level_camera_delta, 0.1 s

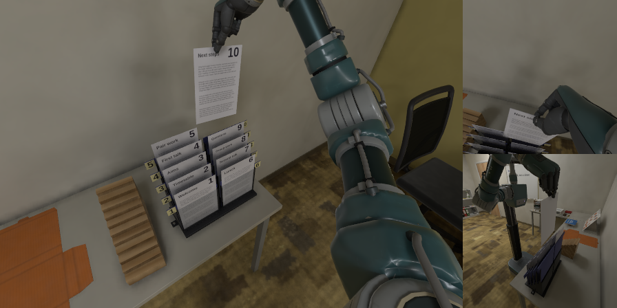R -39 179 590, -35 93 -13, -42 -3 91, 0, tips 15 40 124, 17 51 126, 7 45 63, -10 43 56, -22 42 51. Base. Camera 770, 0 69 73, 100 0 0

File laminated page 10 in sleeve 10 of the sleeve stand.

R512518514500500500500t501512496i502488496m500499501r500500500l501499501 B500500500
